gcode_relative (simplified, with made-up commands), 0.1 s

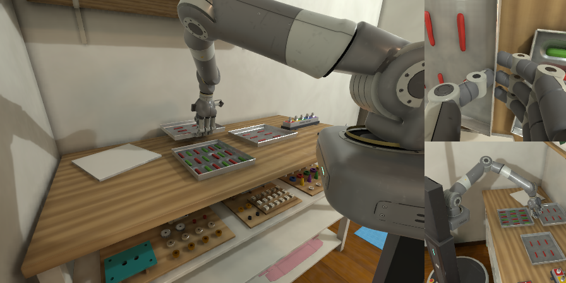R 637 -385 68, 26 -19 -95, -75 58 -33, 0, tips 0 -12 175, 30 9 177, 0 9 177, -30 8 177. Base. Camera 226 454 332, 37 -87 -32, -92 -38 -3

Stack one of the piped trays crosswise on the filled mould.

G91 G1 X0.1 Y-0.3 Z1.8
